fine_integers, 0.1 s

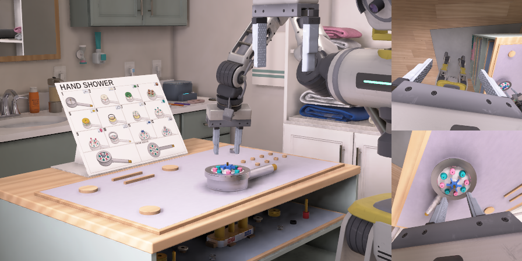R 141 -473 110, -9 -22 -97, 91 -41 0, 45. L 401 44 378, 0 0 -100, 0 -100 0, 110. Base. Camera 1066 803 442, -54 -83 -18, -84 54 0
14063,-47300,10996,25179,16214,-2959,4487,40134,4408,37760,31414,-5,-15,11000,0,0,0

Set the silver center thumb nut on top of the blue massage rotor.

12049,-51023,11302,24910,16701,-2937,4487,40120,4384,37750,31417,-4,0,11000,-5,-1,1
